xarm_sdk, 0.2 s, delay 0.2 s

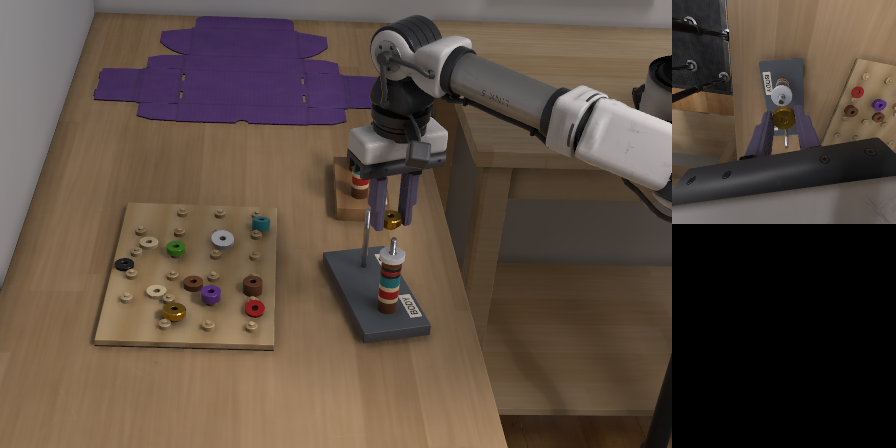R 606 153 151, -1 -1 -100, 85 52 -1, 28. Base. Camera 570 1344 866, 7 -85 -52, -99 -12 6
arm.set_servo_cartesian([605.8, 153.2, 151.4, -179.5, 0.1, 121.7])
arm.set_gripper_position(214)
base.move(0.0, 0.0, 0.0)

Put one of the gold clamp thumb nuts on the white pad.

arm.set_servo_cartesian([600.8, 159.5, 148.5, -179.5, 0.1, 121.6])
arm.set_gripper_position(140)
